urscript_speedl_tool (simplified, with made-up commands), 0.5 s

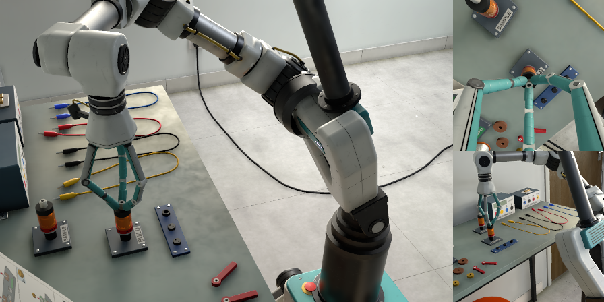R -190 671 790, 0 100 -1, 88 0 48, 7, tips 0 -9 197, 9 5 198, -9 6 199. Camera 766, 0 57 82, 100 0 0

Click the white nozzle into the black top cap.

speedl(in_tool([0.000, -0.001, -0.007, 0.00, 0.00, 0.00]), a=5)
rq_move(255)
set_thumb([0.000, -0.020, 0.009])
set_index([0.026, 0.014, 0.013])
set_middle([-0.026, 0.016, 0.013])
